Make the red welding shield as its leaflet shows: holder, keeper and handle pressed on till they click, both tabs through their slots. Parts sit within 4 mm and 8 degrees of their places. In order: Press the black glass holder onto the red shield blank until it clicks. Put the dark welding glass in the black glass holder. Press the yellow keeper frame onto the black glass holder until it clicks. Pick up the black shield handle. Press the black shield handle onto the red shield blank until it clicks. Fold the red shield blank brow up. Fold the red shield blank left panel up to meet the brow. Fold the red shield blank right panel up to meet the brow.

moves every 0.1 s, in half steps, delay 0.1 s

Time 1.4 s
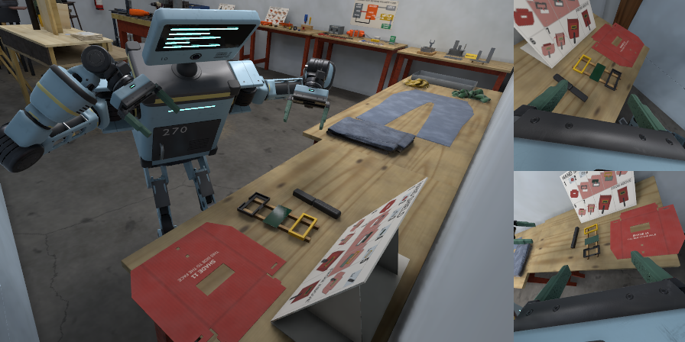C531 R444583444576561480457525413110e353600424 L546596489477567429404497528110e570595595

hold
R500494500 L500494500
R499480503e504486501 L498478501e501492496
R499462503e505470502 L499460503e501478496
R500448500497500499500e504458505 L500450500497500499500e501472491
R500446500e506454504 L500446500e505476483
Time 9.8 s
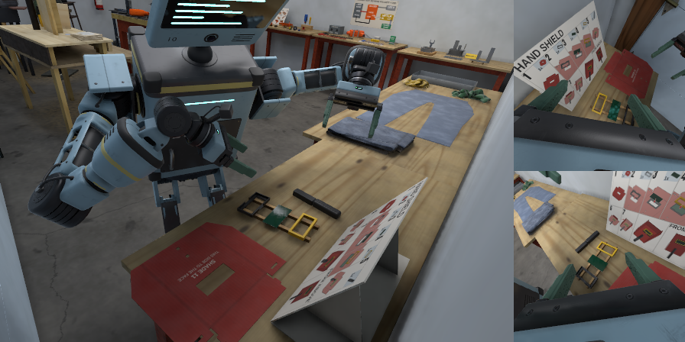C531 R504596419574560532532511406087e404610385 L567577438474567430405496532110e592568547

R508564565495464498497
R501560561494466500500
R494558561494466500497
R493558558495466498500
R496558553495466498497
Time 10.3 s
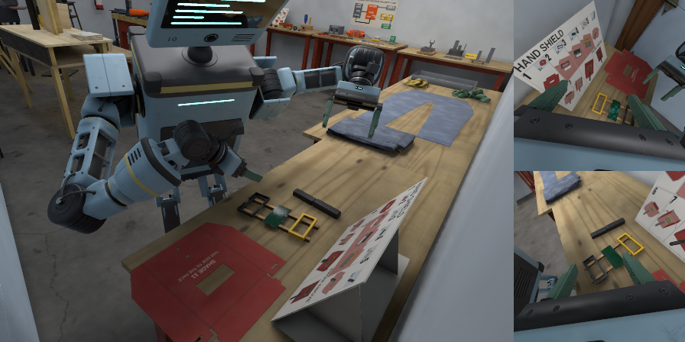C531 R505613436561561551561505421081e408620391 L567577438474567430405496532110e593568547

R499558545496464499500
R503558539494464500497
R505564532493466498500
R505568526495468498500
R504576518496476499500
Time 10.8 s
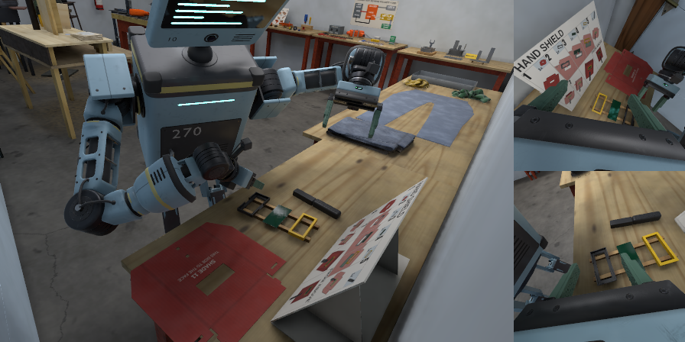C531 R506631446542563565583501445075e413626396 L567577438474567430405496532110e593568547

R504580511497486499500
R502566506
R499546503500498500500
R499524498
hold
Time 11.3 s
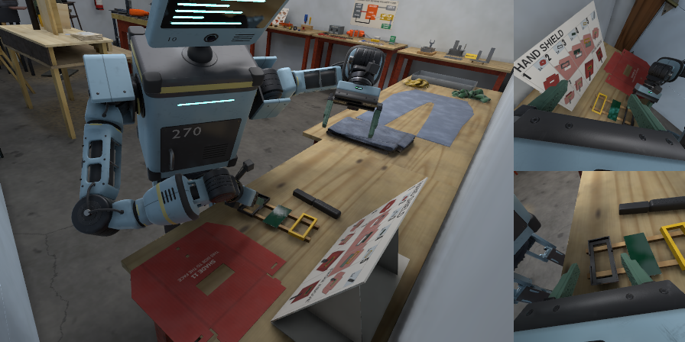C531 R506646448538564567587500451075e412631400 L567577438474567430405496532110e592568547

hold
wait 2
R497498499498506501500
R495498498500512500500
R494500496500514500500
R494500496500514500500
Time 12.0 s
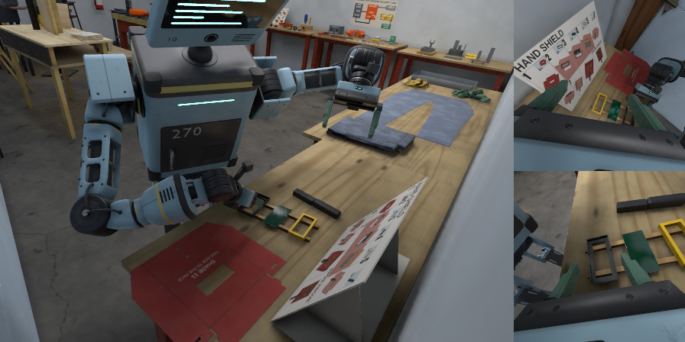C531 R505646447542564564584500446075e409632400 L567577438474567430405496532110e592568547

hold
hold
hold
hold
hold
R505508507497498503500
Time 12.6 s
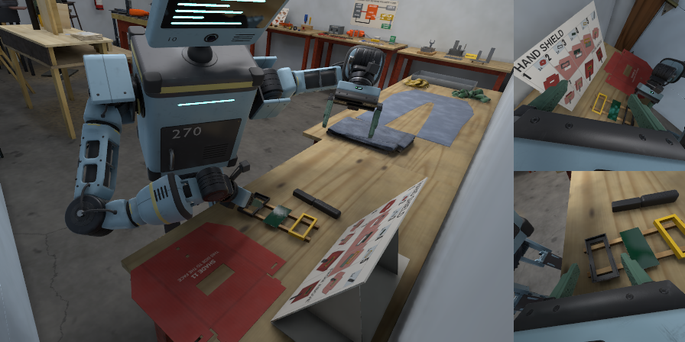C531 R505646447545564562581500442075e407632400 L567577438474567430405496532110e592568547

R511516513494494506500
R515526518490490508500
R516532520490490508500
R508532512494494506500
R501528504
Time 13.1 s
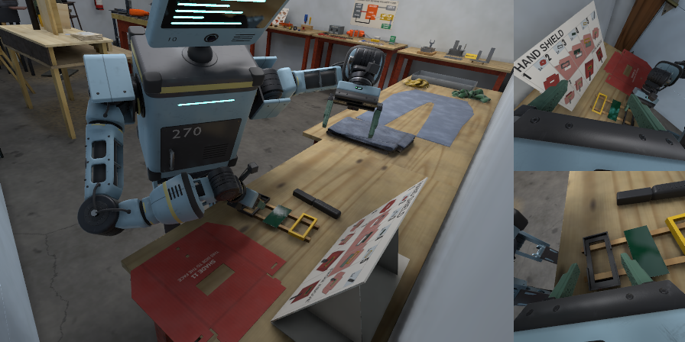C531 R508653451536571560585501447075e415632401 L567577438474567430405496532110e593568547

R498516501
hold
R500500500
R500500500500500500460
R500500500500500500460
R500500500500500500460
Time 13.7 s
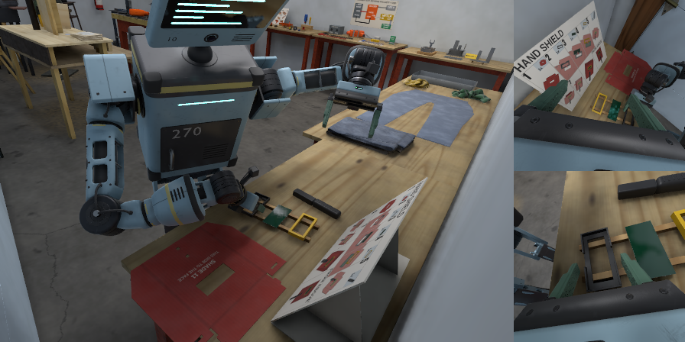C531 R508655451536571560585502447061e415632401 L567577438474567430405496532110e592568547

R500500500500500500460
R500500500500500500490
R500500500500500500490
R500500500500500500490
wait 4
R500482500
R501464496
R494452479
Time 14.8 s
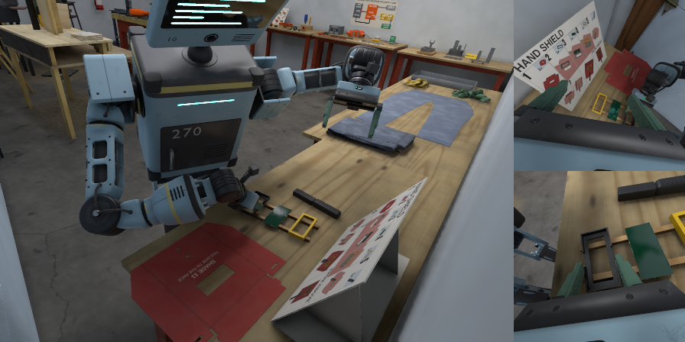C531 R508651450536571560585501447057e416631400 L567577438474567430405496532110e592568547

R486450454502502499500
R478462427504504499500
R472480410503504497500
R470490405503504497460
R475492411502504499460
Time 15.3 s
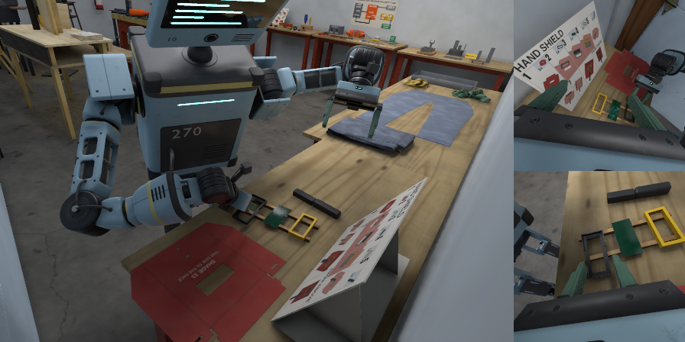C531 R502642431540569560583501445037e406625394 L567577438474567430405496532110e592568547

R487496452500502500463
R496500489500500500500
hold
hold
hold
